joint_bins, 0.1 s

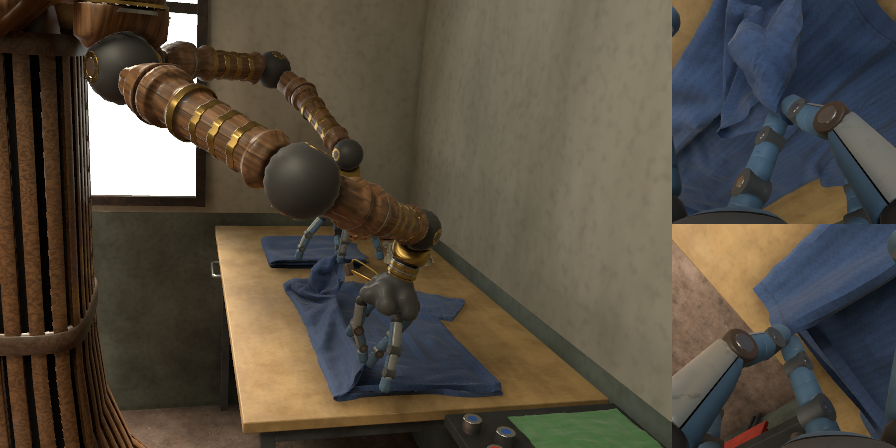R joints 58 76 -112 99 85 -84 43, 555 -326 894, -31 0 -95, 95 2 -31, 0, tips 0 -5 179, 116 0 177, -2 10 184, -116 0 177. L joints 39 91 -118 108 82 -63 -20, 618 164 945, 0 0 -100, 0 100 0, 0, tips 0 11 182, 115 0 177, 0 -7 183, -116 0 177. Torso joints 456. Base. Camera 177 -1440 1484, 25 93 -26, 97 -24 7

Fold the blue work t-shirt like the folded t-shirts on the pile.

125 127 129 122 130 126 124 0 128 128 128 128 128 128 128 128 128 128 128 128 126 125 127 122 128 128 125 0 128 128 128 128 128 128 128 128 128 128 128 128 128 128 128 128
